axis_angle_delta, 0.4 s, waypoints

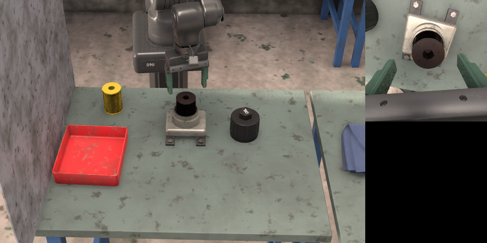R 531 32 162, 0 1 -100, 23 -97 -1, 90. Camera 1910 -61 1221, -76 4 -65, 6 100 -1

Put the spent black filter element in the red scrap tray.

position: -0.1 -0.3 -6.3; rotation: -0.32 0.04 -0.95 1.7
